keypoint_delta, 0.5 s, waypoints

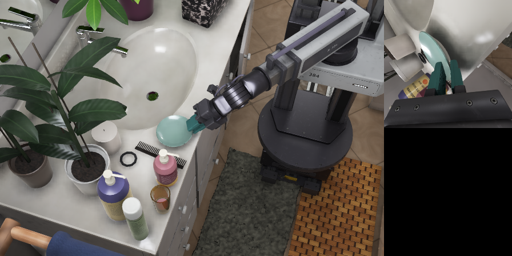R -23 1226 791, -72 68 -14, 67 74 9, 13. Base. Camera 1257, -2 84 54, 100 2 0

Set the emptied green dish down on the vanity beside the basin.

R504500500489488498509511501 B500500500
